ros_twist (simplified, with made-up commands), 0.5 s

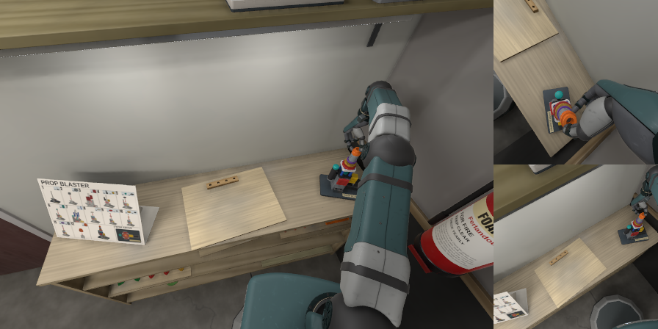R 690 -139 282, -47 -38 -80, 61 51 -61, 15, tips 13 24 124, 16 65 125, 7 43 69. Base. Head 11 51. Camera 15 187 927, 61 12 -78, 19 -98 0

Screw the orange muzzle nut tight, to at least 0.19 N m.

twist: {linear: {x: 0.003, y: -0.016, z: 0.000}, angular: {x: -0.01, y: 0.00, z: -1.87}}
gripper: {position: 0.000}
thumb: {thumb_x: 0.003, thumb_y: 0.001, thumb_z: 0.000}
index: {index_x: 0.000, index_y: 0.000, index_z: 0.000}
middle: {middle_x: 0.000, middle_y: 0.000, middle_z: 0.000}
cmd_vel: {linear: {x: 0.000, y: 0.000}, angular: {z: 0.000}}
head: {pan: 0.00, tilt: 0.00}
